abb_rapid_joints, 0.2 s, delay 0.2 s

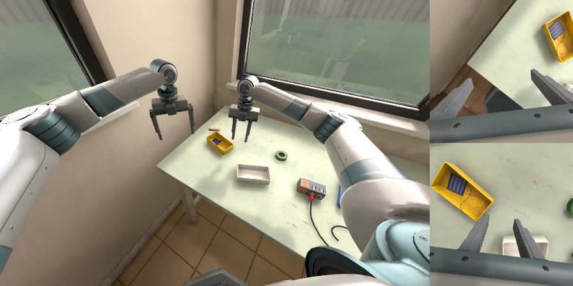R joints 71 44 -65 88 80 -102 75, 651 -318 115, -6 5 -100, -56 -83 -1, 53. L joints 89 8 -81 72 86 -98 64, 682 -21 192, 0 0 -100, 0 -100 0, 128. Torso joints 714. Camera 136 -27 624, 70 -22 -69, -30 -95 0
T_ROB_R: MoveAbsJ [71.3,44.2,-64.5,88.3,80.2,-102.1,74.8], vmax, fine, tool0;
T_ROB_R: g_MoveTo 53.4;
T_ROB_L: MoveAbsJ [89.2,7.7,-80.9,71.5,86.2,-98.2,63.6], vmax, fine, tool0;
T_ROB_L: g_MoveTo 128.0;
Set_torso [713.9];

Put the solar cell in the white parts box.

T_ROB_R: MoveAbsJ [73.5,28.4,-66.2,64.6,76.9,-97.9,80.8], vmax, fine, tool0;
T_ROB_L: MoveAbsJ [89.2,7.6,-80.9,71.6,86.2,-98.2,63.6], vmax, fine, tool0;
